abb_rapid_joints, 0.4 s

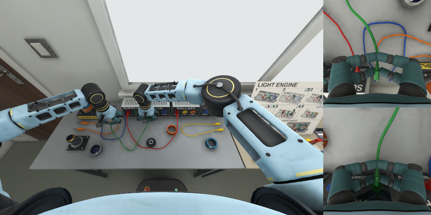R joints 89 -9 -117 61 103 -66 -23, 473 82 32, 1 0 -100, -1 100 0, 0, tips 19 -4 106, 19 5 106, -19 11 107, -19 -11 107. L joints 71 64 -85 112 77 -82 -42, 432 267 71, 1 0 -100, 0 100 0, 0, tips 19 4 106, 19 -5 106, -19 -11 106, -19 11 107. Torso joints 678. Base. Head 0 52. Camera 128 2 591, 61 0 -79, 0 -100 0
T_ROB_R: MoveAbsJ [89.4,-9.4,-117.4,60.8,103.0,-65.9,-23.1], vmax, fine, tool0;
T_ROB_R: g_MoveTo 0.0;
T_ROB_R: Set_thumb [18.6,-4.2,106.3];
T_ROB_R: Set_index [18.6,5.4,106.3];
T_ROB_R: Set_middle [-18.6,10.7,106.8];
T_ROB_R: Set_ring [-18.6,-11.3,106.9];
T_ROB_L: MoveAbsJ [70.9,64.3,-84.9,112.0,77.3,-81.5,-41.7], vmax, fine, tool0;
T_ROB_L: g_MoveTo 0.0;
T_ROB_L: Set_thumb [18.6,4.4,106.5];
T_ROB_L: Set_index [18.6,-5.3,106.2];
T_ROB_L: Set_middle [-18.6,-11.1,106.4];
T_ROB_L: Set_ring [-18.6,10.9,106.6];
Set_torso [678.1];
Set_base [0.0,0.0,0.0];
Set_head [-0.1,51.9];

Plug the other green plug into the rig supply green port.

T_ROB_R: MoveAbsJ [87.9,-10.7,-116.8,55.4,103.3,-67.1,-26.7], vmax, fine, tool0;
T_ROB_R: Set_thumb [18.6,7.6,96.1];
T_ROB_R: Set_index [18.6,-12.4,88.3];
T_ROB_R: Set_middle [-18.6,-9.2,88.6];
T_ROB_R: Set_ring [-18.6,8.7,88.5];
T_ROB_L: MoveAbsJ [70.8,63.9,-84.9,111.2,77.5,-81.5,-42.0], vmax, fine, tool0;
T_ROB_L: Set_thumb [18.7,-7.2,96.3];
T_ROB_L: Set_index [18.6,12.2,88.6];
T_ROB_L: Set_middle [-18.6,8.3,88.1];
T_ROB_L: Set_ring [-18.6,-8.9,88.1];
Set_base [-0.3,0.0,0.0];
Set_head [-0.2,51.9];
